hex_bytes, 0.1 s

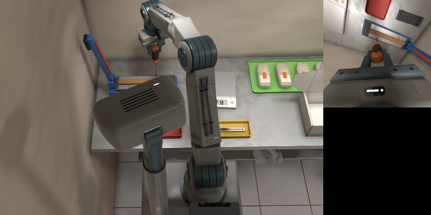R -66 1208 1046, -1 100 3, -90 0 -43, 31. Base. Camera 2315, -3 84 54, 100 3 0

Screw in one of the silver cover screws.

8067FF8017F280356BCDB800800800
